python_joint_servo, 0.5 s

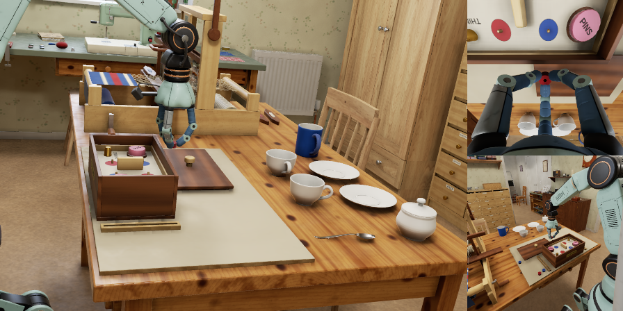R joints 6 6 107 1 54 -57, 427 -44 130, 2 -1 -100, 64 77 0, 15, tips 0 -15 146, 13 8 146, -14 8 145. Torso joints 114. Base. Camera -51 -1200 524, 47 83 -31, 88 -45 12
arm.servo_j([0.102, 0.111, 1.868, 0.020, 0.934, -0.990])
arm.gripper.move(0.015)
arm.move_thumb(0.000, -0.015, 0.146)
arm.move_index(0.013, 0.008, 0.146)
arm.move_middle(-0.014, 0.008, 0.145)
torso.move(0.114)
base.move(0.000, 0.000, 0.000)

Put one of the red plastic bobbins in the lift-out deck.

arm.servo_j([0.062, -0.177, 2.221, 0.010, 0.879, -0.947])
arm.gripper.move(0.000)
arm.move_thumb(0.000, -0.001, 0.139)
arm.move_index(-0.005, -0.002, 0.135)
arm.move_middle(0.003, -0.002, 0.135)
